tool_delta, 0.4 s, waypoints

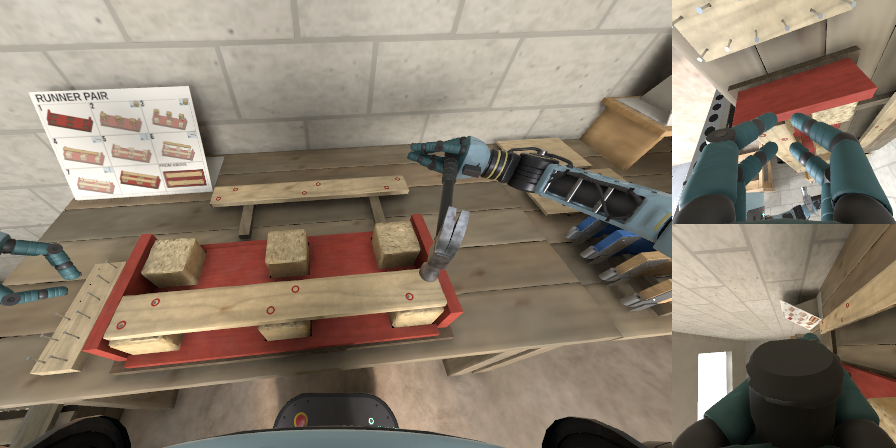R 188 311 471, -93 -1 37, -3 100 -6, 0, tips 19 20 129, 19 29 141, -19 10 140, -19 -11 139. L -465 379 185, 53 84 2, 17 -14 98, 13, tips 19 15 131, 19 -15 131, -19 -14 131, -19 14 131. Base. Head 0 50. Camera 515, 0 77 63, 100 0 0

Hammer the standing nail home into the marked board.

R536444448501514532500t500534464i500440477m500489497r500500500 L591462461498507467501t500500500i500500500m500499500r500501500 B500500500 E500500
